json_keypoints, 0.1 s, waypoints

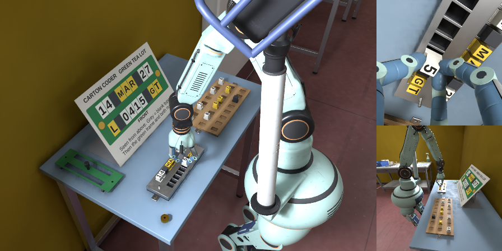R 245 219 58, -1 0 -100, 98 21 -1, 11, tips 0 -26 146, 6 3 146, -6 3 146. Base. Camera -329 809 1049, 48 -52 -71, -74 -68 0
{"arm": {"points": [245.6, 218.6, 178.0, 230.0, 215.4, 58.1, 259.9, 221.7, 57.9], "thumb": [0.0, -26.0, 146.3], "index": [6.3, 3.1, 145.8], "middle": [-6.1, 3.2, 145.7]}, "base": [0.0, 0.0, 0.000]}

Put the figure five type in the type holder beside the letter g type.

{"arm": {"points": [245.7, 218.5, 177.0, 235.3, 216.4, 57.1, 254.9, 220.6, 57.0], "thumb": [0.0, -14.9, 141.8], "index": [-1.9, -4.3, 139.8], "middle": [3.1, -4.3, 139.3]}, "base": [-0.7, -0.3, 0.000]}
